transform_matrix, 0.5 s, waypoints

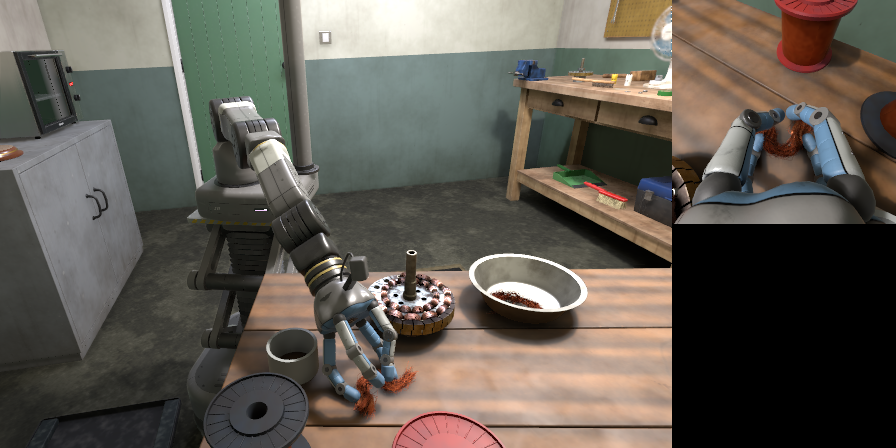R 627 409 34, 63 55 -55, 18 -79 -59, 35, tips 0 -8 123, 13 0 123, 0 40 123, -40 0 123. Camera 1004 438 406, -90 -18 -41, -18 98 -4
matrix: 0.758 0.181 0.627 0.627 -0.269 -0.789 0.553 0.409 0.595 -0.587 -0.549 0.034; gripper: 0.035; thumb: 0.000 -0.008 0.123; index: 0.013 0.000 0.123; middle: 0.000 0.040 0.123; ring: -0.040 0.000 0.123

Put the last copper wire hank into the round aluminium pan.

matrix: 0.758 0.180 0.627 0.627 -0.269 -0.789 0.552 0.410 0.594 -0.587 -0.550 0.032; gripper: 0.016; thumb: 0.000 -0.001 0.121; index: 0.002 0.000 0.121; middle: 0.000 0.035 0.122; ring: -0.035 0.000 0.122
